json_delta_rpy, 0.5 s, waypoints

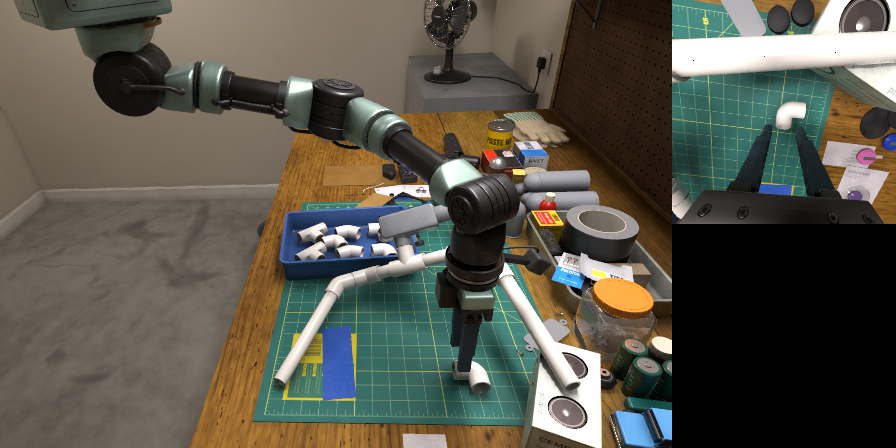R 239 -486 58, 0 0 -100, -68 -74 0, 34. Camera -163 -708 563, 54 64 -54, 74 -67 -5

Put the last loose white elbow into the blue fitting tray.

{"arm": {"position": {"x": 1.5, "y": 0.2, "z": -15.1}, "rotation": {"roll": -0.3, "pitch": -0.2, "yaw": -0.2}, "grip": 0.60}}
